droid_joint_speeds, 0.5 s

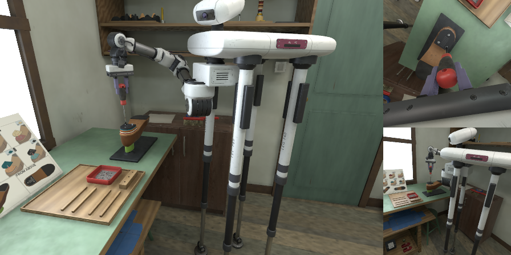R joints 93 112 -61 114 -59 106 -78, 561 -186 327, 0 -4 -100, 95 31 -1, 31. Torso joints 657. Base. Camera 567 874 521, -30 -89 -35, -95 31 2

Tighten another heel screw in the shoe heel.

[-0.03, 0.00, -0.02, -0.04, 0.03, 0.06, 2.23, 0.80, -0.001, 0.000, 0.000, 0.000]
